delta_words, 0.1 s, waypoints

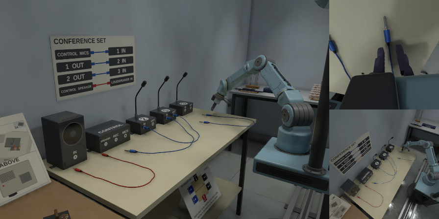R 343 509 1803, -41 91 10, 21 -1 98, 23. Base. Camera 568, 0 27 96, 100 0 0

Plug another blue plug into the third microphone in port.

R left 11 down 17 away 2 tipaway 0
